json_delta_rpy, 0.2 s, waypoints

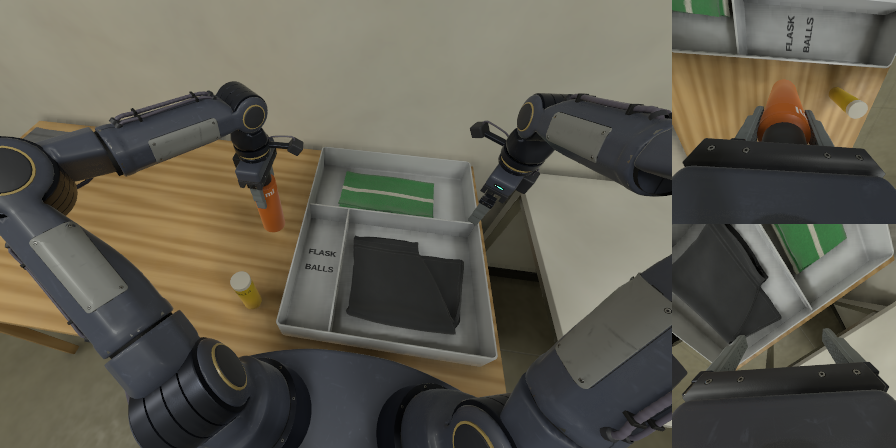R 503 -256 272, 10 0 -99, 85 -52 9, 110. L 482 237 241, 0 0 -100, -100 3 0, 57. Base. Head 8 55. Camera 45 11 778, 57 8 -82, 14 -99 0

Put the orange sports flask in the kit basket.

{"right": {"position": {"x": -0.4, "y": 0.0, "z": -0.1}}, "left": {"position": {"x": 0.3, "y": -15.9, "z": 1.2}, "rotation": {"roll": -0.1, "pitch": 0.0, "yaw": 0.0}, "grip": 0.43}, "base": {"forward": 0.0, "left": -0.2, "turn_left": 0.0}, "head": {"pan": -0.1, "tilt": 0.0}}
